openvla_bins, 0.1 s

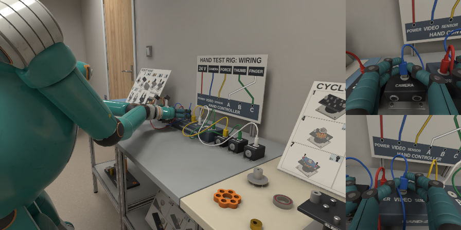R 68 -7 1040, 86 2 52, 52 3 -86, 10, tips 0 -13 144, 12 13 146, -12 14 147. L 0 -24 1143, 78 -2 62, 59 37 -72, 10, tips 0 14 145, 12 -12 146, -12 -14 146. Base. Camera 1126, 1 -97 -25

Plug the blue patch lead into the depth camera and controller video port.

128 130 128 128 128 128 0 128 128 128 128 128 128 128 128 128 128 129 128 128 128 128 0 128 127 128 128 128 128 128 128 128 128 128 128
